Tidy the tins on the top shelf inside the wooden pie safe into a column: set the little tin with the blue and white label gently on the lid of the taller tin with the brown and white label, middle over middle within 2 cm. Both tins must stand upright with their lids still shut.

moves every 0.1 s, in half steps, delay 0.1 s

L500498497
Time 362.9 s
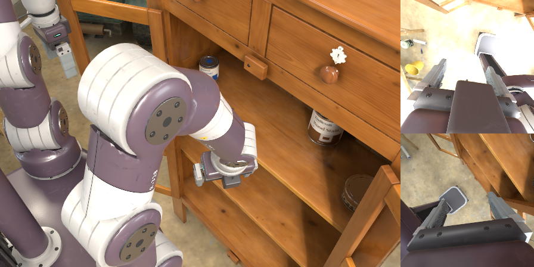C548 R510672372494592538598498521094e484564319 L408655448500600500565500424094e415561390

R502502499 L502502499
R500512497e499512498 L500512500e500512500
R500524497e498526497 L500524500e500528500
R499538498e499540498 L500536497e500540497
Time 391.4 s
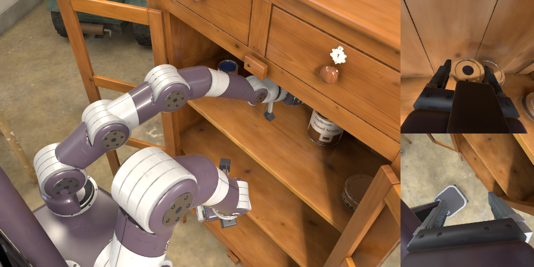C548 R510712372494592538598498521094e484604319 L581696472583535544548499412074e478646416

L410528543501486502500
L410528543501486502500
L408528541500486500500
L409526538500486500500
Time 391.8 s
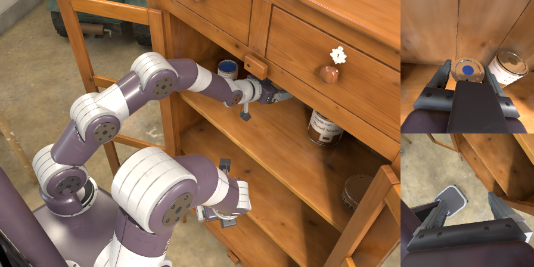C548 R510712372494592538598498521094e484604319 L561702481578535552556500417074e471640420

L408524541500484500500
L408524544500482500500
L408524547500482500500
L408524547501482502500
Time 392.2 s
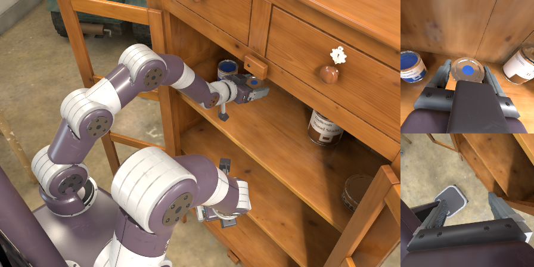C548 R510712372494592538598498521094e484604319 L542708490572535560564499423074e464638424

L413520550501482502500
L415520554500482500500
L425516554500482500500
L436514551500484500500
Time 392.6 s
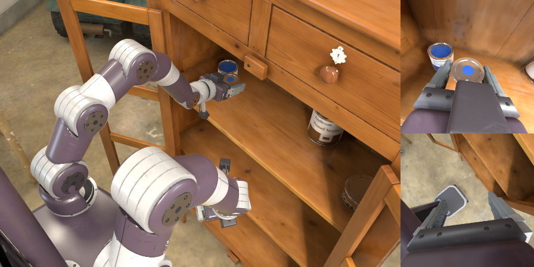C548 R510712372494592538598498521094e484604319 L523713500564535569573499432074e458638429

L451508544500488500500
L465504534500490500500
L480502517
hold
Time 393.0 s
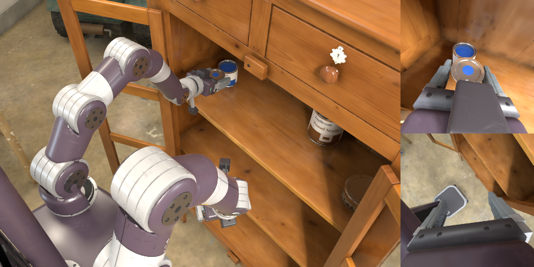C548 R510712372494592538598498521094e484604319 L512715510557535574579499439074e455640434

hold
hold
hold
hold
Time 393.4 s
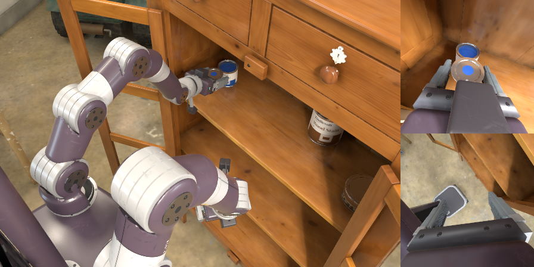C548 R510712372494592538598498521094e484604319 L512716511557535575580499440074e454640434

L500496497
L502496496
hold
hold
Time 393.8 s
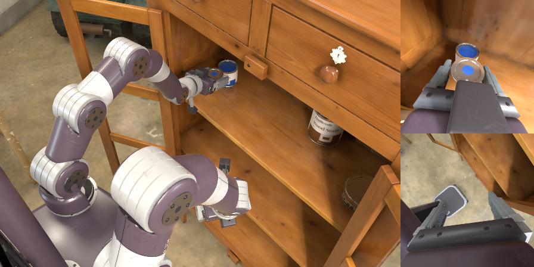C548 R510712372494592538598498521094e484604319 L512715511557535575580499440074e455640434

hold
hold
hold
hold
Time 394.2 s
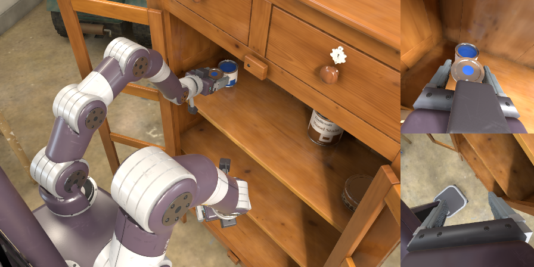C548 R510712372494592538598498521094e484604319 L512715511557535575580499440074e455640434

hold
hold
hold
hold
